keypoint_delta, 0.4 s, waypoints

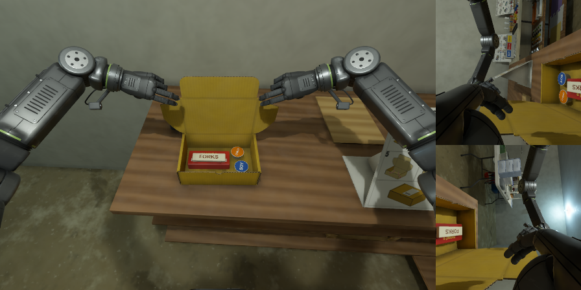R 153 359 460, -49 71 50, -84 -22 -49, 60, tips 13 3 105, 20 76 105, 6 76 105, -8 34 55, -18 33 50. L -147 359 460, 49 71 50, -84 23 49, 60, tips 13 -3 105, 20 -75 105, 5 -76 105, -8 -34 55, -18 -32 50. Base. Head 0 50. Camera 1418, 0 77 63, 100 0 0

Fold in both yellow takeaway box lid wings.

R493510507504502503496500498t500500499i500500500m500501500r500500501l500500500 L507511506t500499500i500500500m500500500r500500499l501500499 B500500500
